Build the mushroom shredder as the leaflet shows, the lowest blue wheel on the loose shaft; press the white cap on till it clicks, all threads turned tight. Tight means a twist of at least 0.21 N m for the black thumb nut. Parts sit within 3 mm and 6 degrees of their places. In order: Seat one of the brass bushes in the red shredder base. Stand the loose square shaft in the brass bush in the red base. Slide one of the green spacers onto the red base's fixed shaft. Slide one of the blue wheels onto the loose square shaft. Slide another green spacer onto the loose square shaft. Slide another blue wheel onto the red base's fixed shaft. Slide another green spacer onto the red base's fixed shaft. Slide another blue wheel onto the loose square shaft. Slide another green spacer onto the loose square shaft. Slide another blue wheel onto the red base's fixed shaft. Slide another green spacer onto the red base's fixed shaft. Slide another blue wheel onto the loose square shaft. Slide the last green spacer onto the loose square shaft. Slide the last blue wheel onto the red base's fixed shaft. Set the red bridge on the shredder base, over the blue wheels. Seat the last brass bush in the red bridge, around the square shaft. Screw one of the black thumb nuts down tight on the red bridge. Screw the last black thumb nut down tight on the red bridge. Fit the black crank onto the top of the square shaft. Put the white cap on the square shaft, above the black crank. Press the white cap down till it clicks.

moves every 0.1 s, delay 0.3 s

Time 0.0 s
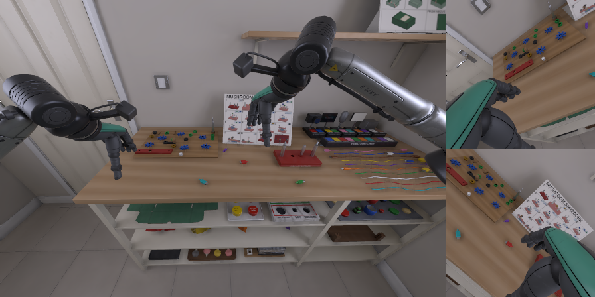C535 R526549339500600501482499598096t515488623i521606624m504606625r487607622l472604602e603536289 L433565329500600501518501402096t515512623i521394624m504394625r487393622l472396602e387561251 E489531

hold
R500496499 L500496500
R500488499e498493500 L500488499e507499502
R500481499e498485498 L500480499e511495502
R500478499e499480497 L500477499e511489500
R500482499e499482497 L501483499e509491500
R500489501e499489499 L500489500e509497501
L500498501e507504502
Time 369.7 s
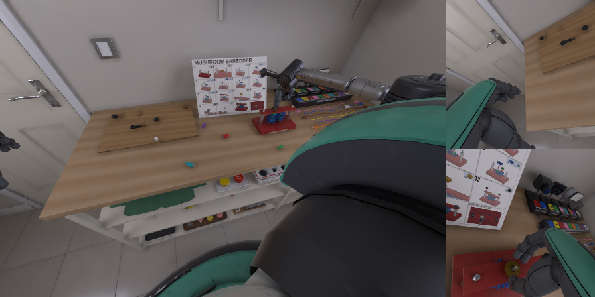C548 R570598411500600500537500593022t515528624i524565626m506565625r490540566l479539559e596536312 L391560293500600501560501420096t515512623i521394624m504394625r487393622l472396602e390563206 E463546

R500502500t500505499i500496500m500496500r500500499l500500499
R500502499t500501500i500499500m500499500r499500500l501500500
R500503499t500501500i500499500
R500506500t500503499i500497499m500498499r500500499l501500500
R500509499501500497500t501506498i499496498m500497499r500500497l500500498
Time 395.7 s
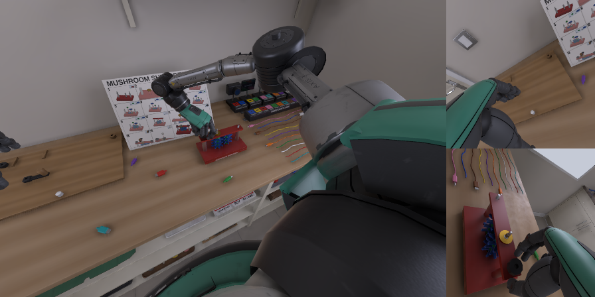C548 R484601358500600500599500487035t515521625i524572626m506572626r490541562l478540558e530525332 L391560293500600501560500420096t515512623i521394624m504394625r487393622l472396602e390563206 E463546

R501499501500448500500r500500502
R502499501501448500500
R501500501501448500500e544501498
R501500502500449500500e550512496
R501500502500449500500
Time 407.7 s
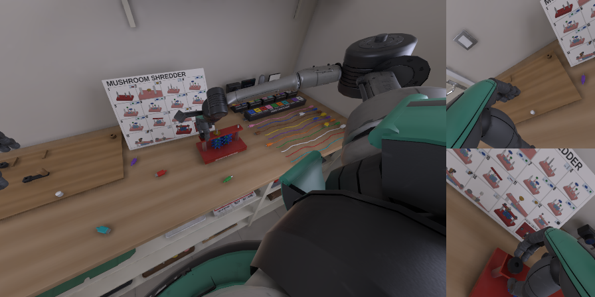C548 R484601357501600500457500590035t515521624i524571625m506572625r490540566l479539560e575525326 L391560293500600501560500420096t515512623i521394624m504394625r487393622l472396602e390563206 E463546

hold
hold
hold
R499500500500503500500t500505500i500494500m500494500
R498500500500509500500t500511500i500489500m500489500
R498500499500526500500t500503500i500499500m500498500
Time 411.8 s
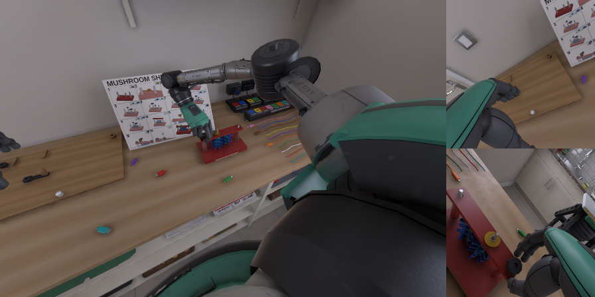C548 R483602357499600500581501441034t514522625i524571626m506570625r490540561l478540554e530529333 L391560293500600501560500420096t515512623i521394624m504394625r487393622l472396602e390563206 E463546

R502499499501449500500r500500502
R502499501501449499500r500500502l500500501
R502500502500448499500e527485499
R501500501500448499500
R501500501500449500500e543501498
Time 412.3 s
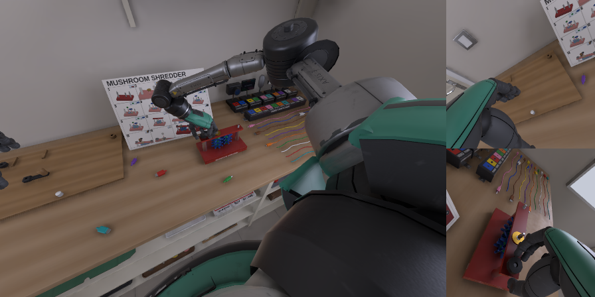C548 R484602357499600500594501535035t515522625i524571626m507572625r490540564l479539559e536521333 L391560293500600501560500420096t515512623i521394624m504394625r487393622l472396602e390563206 E463546

R501500501500449500500e553516497
R501500502500448500500
R501500503500448500500e554517488
R501501502500452500500
R502500502501470501500
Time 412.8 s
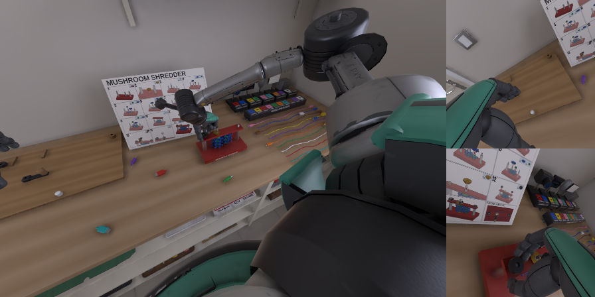C548 R484601357501600499523501597035t515522625i524571626m507572625r490540566l479539560e557520332 L391560293500600501560500420096t515512623i521394624m504394625r487393622l472396602e390563206 E463546

hold
R500500501500499500500
hold
hold
R501500501499503501500t500504500i500496500m500497500
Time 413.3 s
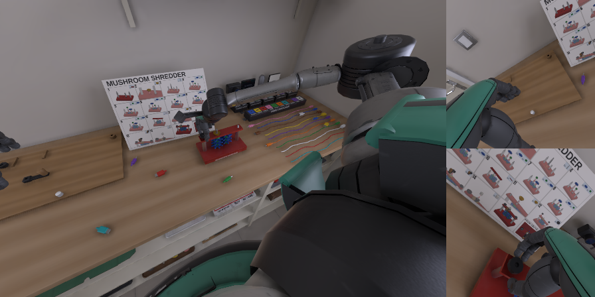C548 R484602357500600501457500590035t515522625i524571626m507572625r490540566l479539560e575525327 L391560293500600501560501420096t515512623i521394624m504394625r487393622l472396602e389563206 E463546

R501500501499509501500t500509500i500491500m500492500
R500500500499527501500t500502500i500499500m500499500
R499500499500544500500t501506499i499497499m500498499r500500499l500500499
R499499498500552500500t502509497i499496498m500497498r500500497l501500497
R499499498500554500500t502513497i499493499m500494499e450497512
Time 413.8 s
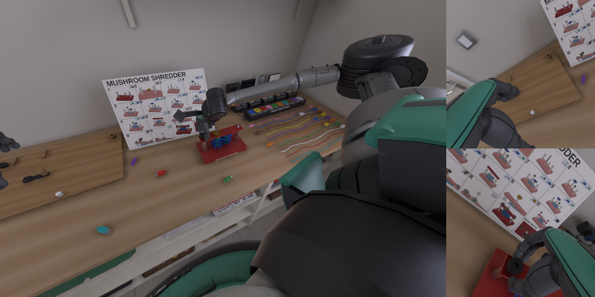C548 R484602357500600500463500593027t515526625i524568626m507568625r490540566l479539560e574525327 L391560293500600501560501420096t515512623i521394624m504394625r487393622l472396602e389563206 E463546

R499499498500554500500r500500497l501501497
R499498498500554499500t503510498i499494499r500500497l501500497
R499499498500554499500i499493498
R499499499499554500500r500500497l500500498e462504500
R499499499499553500500t503511497i499492498m500497499l500500498e466493497
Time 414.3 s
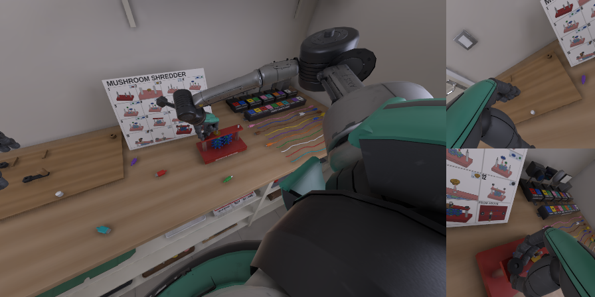C548 R485602357499600500551501586020t513530624i524566626m507563624r490540563l479539557e552525333 L391560293500600501560501420096t515512623i521394624m504394625r487393622l472396602e390563206 E463546

R498499500500553500500r500501497l500500498
R498499500500553500500e477503497
R499500501499553501500l500501498
R499499501499553501500
R499500501499553500500t504511498r499501499e501510500
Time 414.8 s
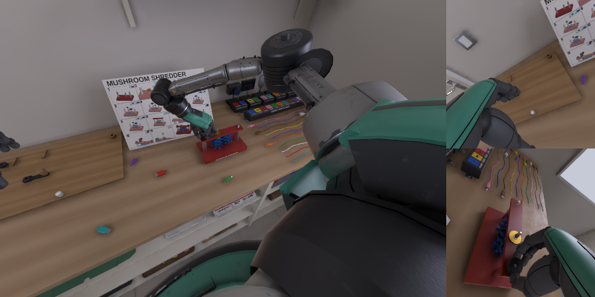C548 R484602357500600501600500502019t514530624i524566626m507562624r491540558l479539553e533527333 L391560293500600501560501420096t515512623i521394624m504394625r487393622l472396602e390563206 E463546

R500500501500553500500
R500500502500553500500m499499500r499502499l500501500
R501501502500553501500
R501501502500549501500
R501500501499531501500
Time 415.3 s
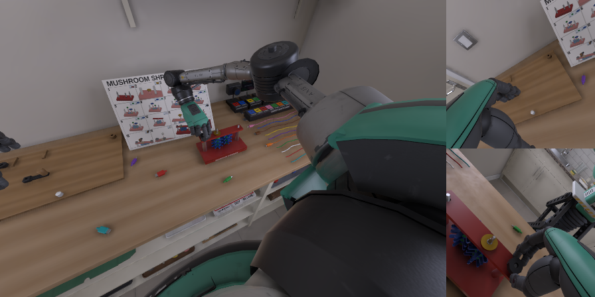C548 R483602358501600501556500417019t514529624i524566626m507562624r490541557l479540551e531531333 L391560293500600501560501420096t515512623i521394624m504394625r487393622l472396602e390563206 E463546

hold
hold
R501500499501500500500
R501500499
hold
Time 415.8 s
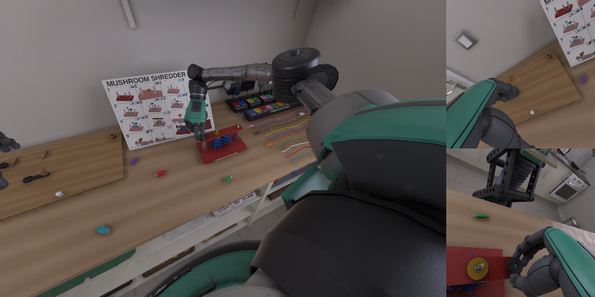C548 R483603358501600500491500400019t514530625i524566626m506562624r490542556l478541551e542533334 L391560293500600501560501420096t515512623i521394624m504394625r487393622l472396602e389563206 E463546

R501500499500499500500t503509498i499494499
R501501499499497500500t501503500i500498500
R501501498499494501500t500499500i500501500m500501500
R501500498500492501500t500499500i500501500m500502500
R501500499500488500500t500499499i500503499m500503500
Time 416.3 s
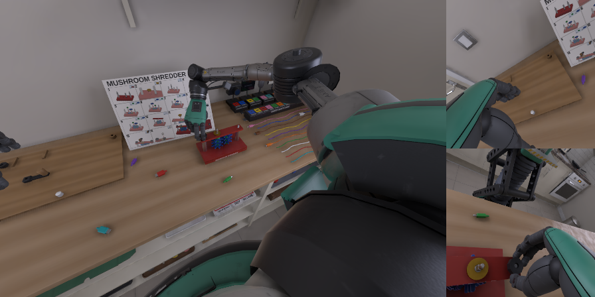C548 R483603358501600500491501400019t514530625i524566626m506562624r490542556l478541551e543533334 L391560293500600501560500420096t515512623i521394624m504394625r487393622l472396602e390563206 E463546

R501500499501473500500t501499500i500503500m500503500
R500500498501457500500t501495500i500506500m500506501r500499501l500499501e473495497
R499499497501449500500t501494500i500504500m500507501r501497503l500499504
R500499498501447499500r500498506l500499503
R501498498501447499500t501499500l501499506
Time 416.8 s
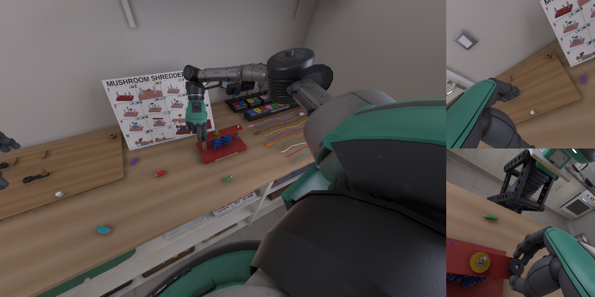C548 R483603358500600500517500401025t513526625i524568625m506564624r490542556l478541551e538533334 L391560293500600501560501420096t515512623i521394624m504394625r487393622l472396602e389563206 E463546

R502498499500448499500m501501500r500500503l501499504
R502499499500448500500r500500502l501499504e502485500
R502499499501448500500r500500502
R502499500501448499500r500500502
R501499500501449499500r500500502
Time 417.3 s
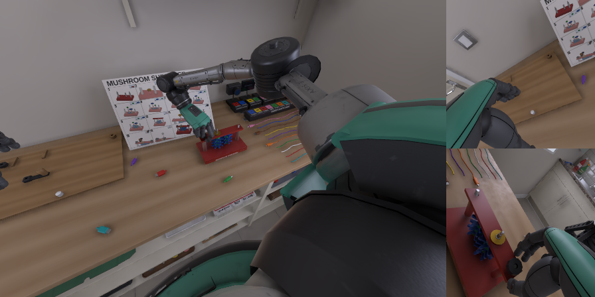C548 R484602357500600500591500458036t515521625i524572625m506571625r490540562l478539558e530528333 L391560293500600501560500420096t515512623i521394624m504394625r487393622l472396602e390563206 E463546

R502499500500449499500i499499500
R502499501500448500500e528484499
R501500502500448500500
R501500501500449500500e542501498
R501501501500449500500e553517497
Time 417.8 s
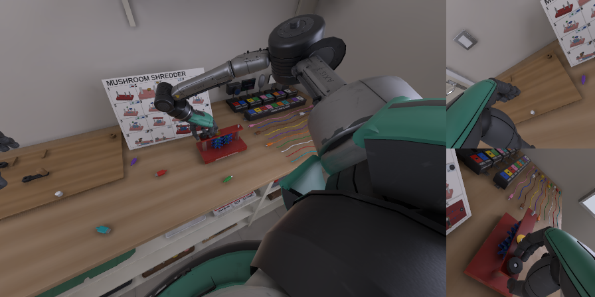C548 R485602357500600500585500553035t515521625i524572625m507571625r490540565l479539560e539520333 L391560293500600501560500420096t515512623i521394624m504394625r487393622l472396602e390563206 E463546

R501501502500448500500
R501500503500448500500e553517488
R501500502500452500500
R502500502501470501500
hold
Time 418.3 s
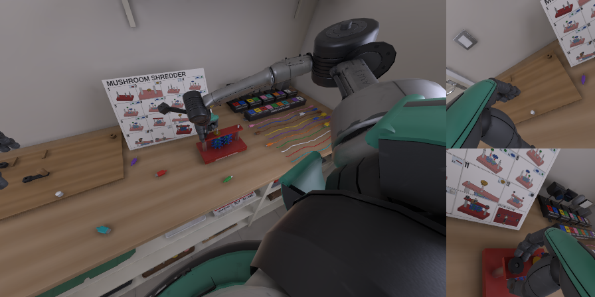C548 R484602357500600499503501600035t515521625i523571625m507571625r490540565l479539560e563521331 L391560293500600501560501420096t515512623i521394624m504394625r487393622l472396602e390563206 E463546

hold
R499500501
Rt500504500i500498500m500497500
R500499501500503500500t500510500i500492500m500492500
R500499501499509500500t500503499i500499500m500499500
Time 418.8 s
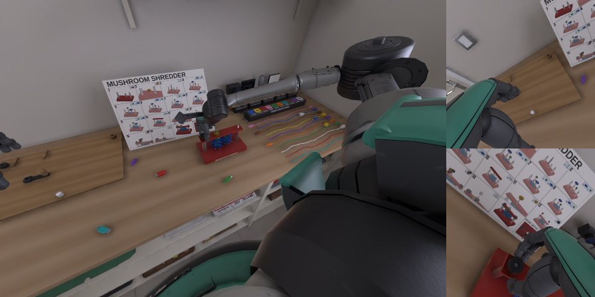C548 R484602357500600501458499591035t515521625i523571625m507571625r490540565l479539560e575526327 L391561293500600501560501420096t515512623i521394624m504394625r487393622l472396602e389563206 E463546

R499499500499526500500t500507498i500497499m500497499r500501499l500500499
R499499499500544500500t501510497i500496498m499496498r500500497l500500497
R498499498500552500500t501511498i500495499r500500497l501500497
R498499498500553500500t503510498i500496499r500500497e450496512
R498499498500554500500m500499500r500500497l501501497
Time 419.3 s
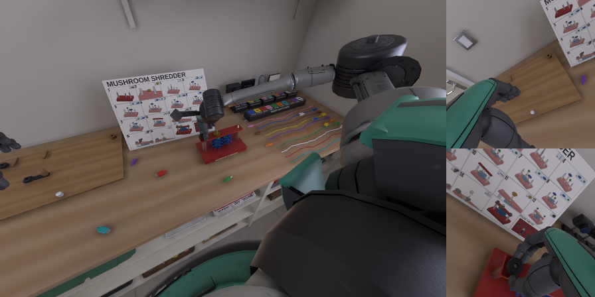C548 R484602358500600499476501597026t515527624i523568625m507567625r490540565l479539559e571525328 L391560293500600501560501420096t515512623i521394624m504394625r487393622l472396602e389563206 E463546

R498499499500554500500t505509498i499494499m500499500
R498499499500554499500m500498500r500500497l500500498
R499499499499554499500t505509498r500501497l500500498e464502499
R498499499499554500500t505510498i499493499l500500498e466495497
R498499500500554500500r500501498l500501498
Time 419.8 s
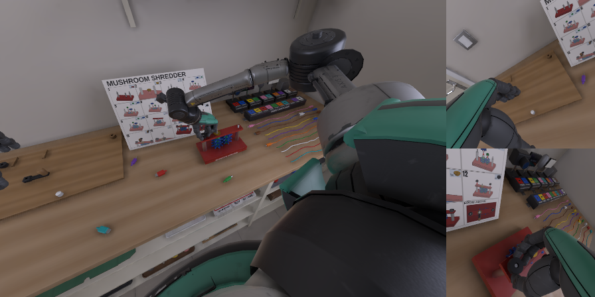C548 R484602357499600500567501574019t512530624i524566625m506563624r490540560l479540555e547526334 L391560293500600501560501420096t515512623i521394624m504394625r487393622l472396602e390563206 E463546

R498500501500553500500i499492498e477503497
R498499502499553500500
R499499502499554501500i498492498m500498500r499501499l500501499
R499500502499554501500
R500500502500554500500e509508502
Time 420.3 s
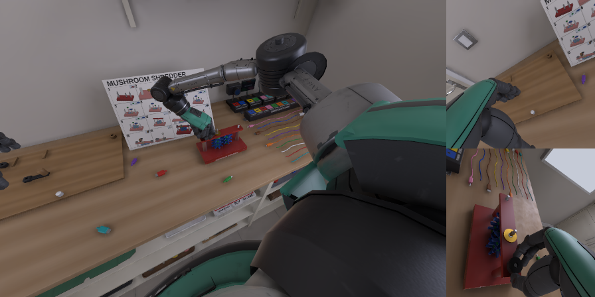C548 R484602357500600500599500483018t513530624i524566626m506562624r490541557l479540552e531527333 L391560293500600501560501420096t515512623i521394624m504394625r487393622l472396602e390563206 E463546

R500500502500554500500t505510497m500499499r500502499
R500501502499554501500
R501501502499550501500
R501500501499532501500
hold
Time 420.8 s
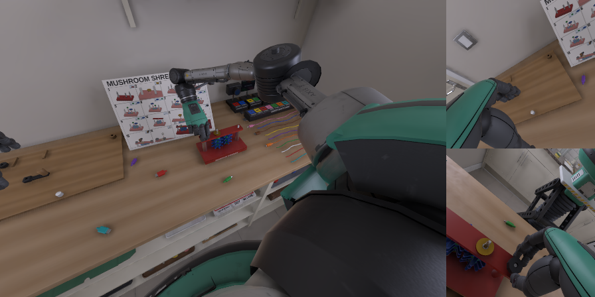C548 R483603358501600501539501408018t513530624i524566626m506561624r490542556l478541551e533532333 L391560293500600501560501420096t515512623i521394624m504394625r487393622l472396602e390563206 E463546

R501500500500502500500
hold
Rt506507499i499494499
R503499500500497500500t502502500i500498500
R504499499500494500500t500499500i500501500m500501500
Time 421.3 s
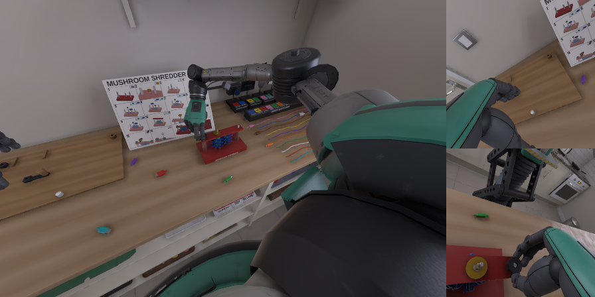C548 R483603358500600500492500400017t512531623i524566625m506561623r490543556l478541551e542533334 L391560293500600501560500420096t515512623i521394624m504394625r487393622l472396602e390563206 E463546

R504500499500493500500t500499500i500501500m500502500
R503500499501489500500t501499500i500502500m500503500
R502499499501477500500t502499500i500503500m500503500
R501499499500465500500t502495500i500506500m500506501r500499501l500499501
R501499498500459500500t504492500m500509501r500499502l501498503e478493497
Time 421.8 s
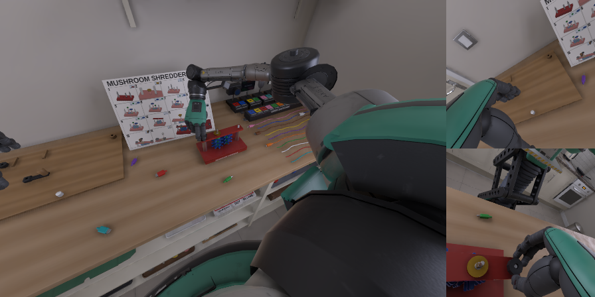C548 R483603358500600500499500400021t510529624i524567626m506562623r490543556l478541551e541533334 L391560293500600501560500420096t515512623i521394624m504394625r487393622l472396602e390563206 E463546

R500499498500458500500t504493500r500498506l501498505
R500499499501458500500t502497500m501504501r500499504
R501499499501461500500r500499507
R501499499500476499500r500499505l500500502
R500500499500492499500r500499503
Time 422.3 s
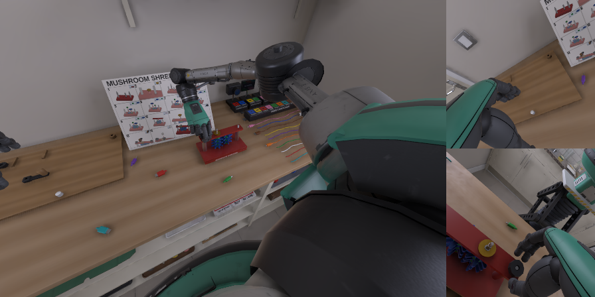C548 R484602358499600500558500418036t514521624i524573626m506572624r490542558l479539554e532531333 L391560293500600501560500420096t515512623i521394624m504394625r487393622l472396602e390563206 E463546

Rr500500502l500500502
Rr500500501
Rl501500502
R500499500
Rt500505500i500493499m500495500
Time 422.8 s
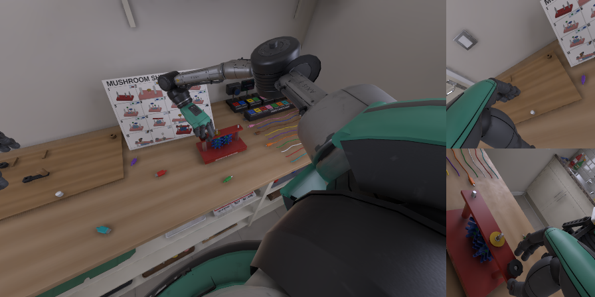C548 R484602357500600500584500445037t515520624i524573626m507573625r490540566l478539558e530529332 L391560293500600501560501420096t515512623i521394624m504394625r487393622l472396602e390563206 E463546

R499500500t500510500i500487499m500489500
Rt500511500i500487500m500488500
Rt500510500i500490500m500489500
Rt500497500i499501499m500495500
Rt501514496i498491497m499494497r500500499l500500499
Rt503529489i497484494m499489493r500500497l500500498
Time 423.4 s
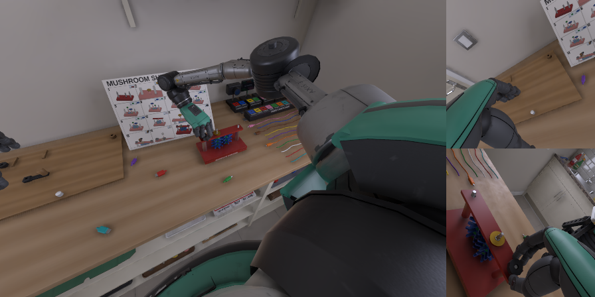C548 R484602358500600500583500445021t515527625i525565626m507562626r490540566l479539559e529529332 L391560293500600501560501420096t515512623i521394624m504394625r487393622l472396602e390563206 E463546

Rt504534486i497481493m499486492l501500497
Rt503527490i497485495m499489495r500500497
Ri497484495m499489495r500500497l501501497
Rr500500497
R499499499r500500497l500500498
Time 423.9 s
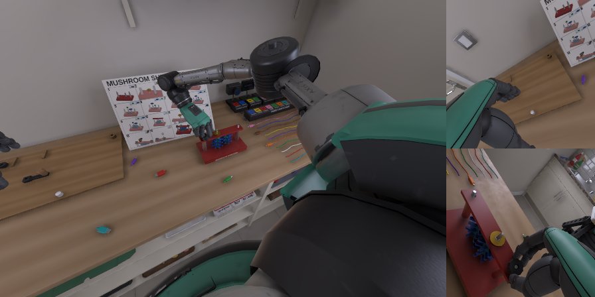C548 R484602358500600500583500445018t515529624i524564626m506561625r490540563l479539557e529529332 L391560293500600501560500420096t515512623i521394624m504394625r487393622l472396602e390563206 E463546

Rr500500497l500500498
Rt503528489i497483493m500488494l500500498
Rt503531487i497481492m500486493r500501498l500501498
Rt503526491i497484495m500489495r500501498
Rl500501499
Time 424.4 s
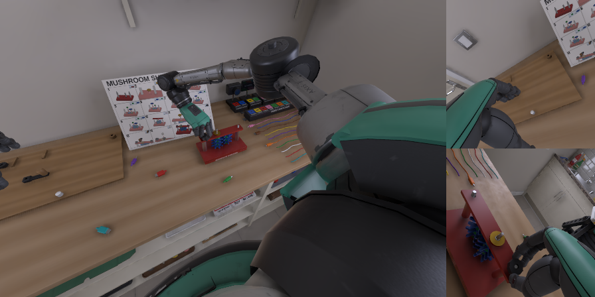C548 R484602358500600500583500445018t515529624i524564626m506561625r490540559l479540553e529529332 L391560293500600501560500420096t515512623i521394624m504394625r487393622l472396602e389563206 E463546

R499500500499505501500i496484495r499501499l500501499
R499500500499510501500t502528489i496483493m499488494
R499500500500512500500t503531487i496480492m499486493r499501499
R499500500500513500500t504530488i497481493m499487494r500501499
R499499500500513500500t504525491i498483495m499490496r500502499
R500499500500513500500t505528489i497481494m499489495
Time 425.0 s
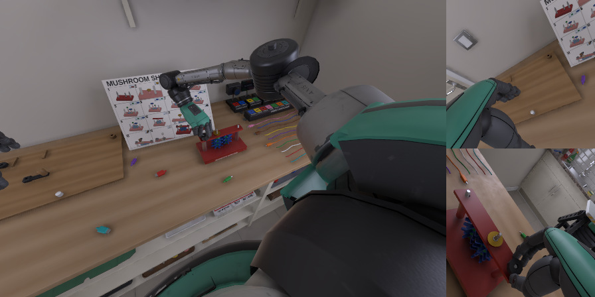C548 R483602358500600500578500437018t514529624i524564626m506560625r490542557l478541551e529530332 L391560293500600501560501420096t515512623i521394624m504394625r487393622l472396602e389563206 E463546

R500500500500512501500t506525491i496483494m500491496
R499500500500512501500
R499500500500513500500t508528489i496482493m500489495
R499500500500513500500t509532487i496480492m499487494
R499499500500513500500t511535484i496478491m499485492
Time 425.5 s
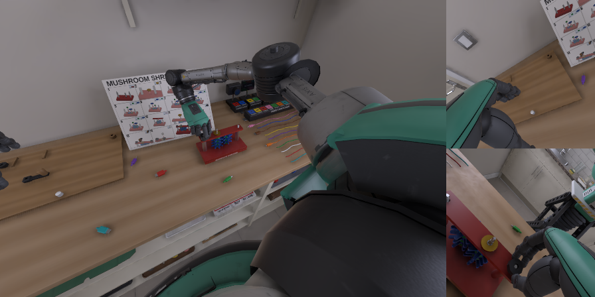C548 R483602358499600500561500421016t511530624i525563626m506560625r490543556l478541551e531531333 L391560293500600501560501420096t515512623i521394624m504394625r487393622l472396602e389563206 E463546

R499499501500512500500
R500499501500509501500
R500499500500506501500
R500499500500505500500
R500499501500505500500t514534484
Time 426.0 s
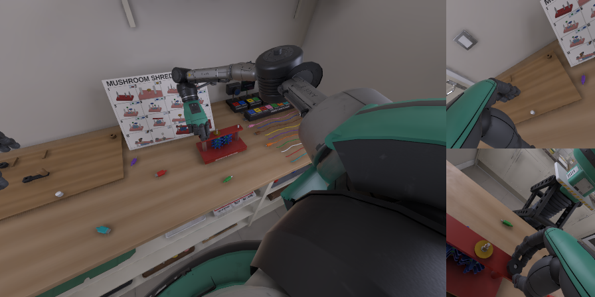C548 R483602358500600500541500409015t510531623i525563626m508559624r490543556l478541551e533532333 L391560293500600501560501420096t515512623i521394624m504394625r487393622l472396602e389563206 E463546

R500499501500504500500
R500499500500504500500
R500499500501505500500
R500500501500505501500t515535484i495478490
R500499501500505501500
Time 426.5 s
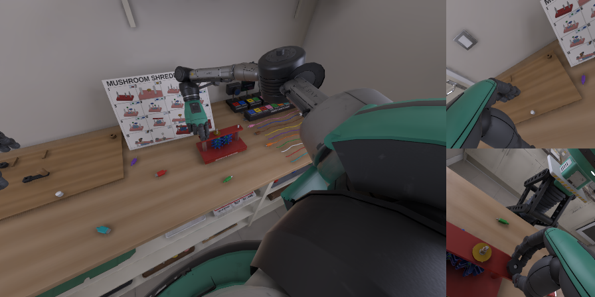C548 R483602358500600499534500406015t510531623i525563626m508560624r490543556l478541551e534532333 L391560293500600501560501420096t515512623i521394624m504394625r487393622l472396602e390563206 E463546

R500499500500505500500
R500499501500504500500t516535483i494478490
R500499501500504500500
R501499501501505500500t517535483i493477490
R501499501501505500500
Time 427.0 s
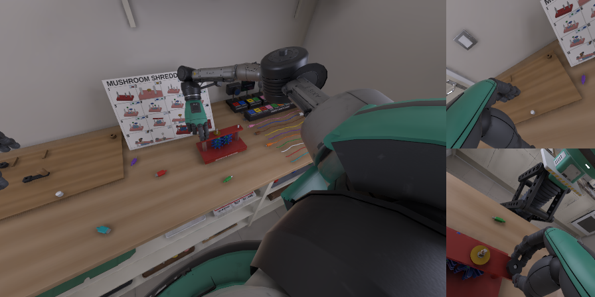C548 R483602358500600500526500403015t510531623i527562625m508559624r490543556l478541551e536533334 L391560293500600501560501420096t515512623i521394624m504394625r487393622l472396602e390563206 E463546

R501499501500505500500
R502500501500505500500
R504500501500505500500t513535483m499495498
R505499501500505500500i499475489m499502502
R505500501500508500500i499474489m500507505
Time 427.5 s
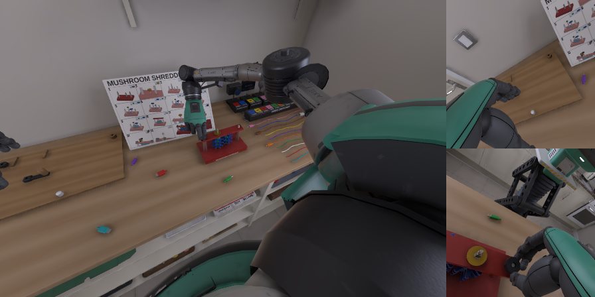C548 R483602358499600500519500402011t515531623i521564626m507551621r490543556l478541551e537533334 L391560293500600501560500420096t515512623i521394624m504394625r487393622l472396602e390563206 E463546

R505500500500511499500t512534483i496473488m500506504
R507500501500513499500t511532484m500495496
R507500501500512500500
R506499500500507500500t514531485i496474490
R507499499500503499500i499477491m500499500
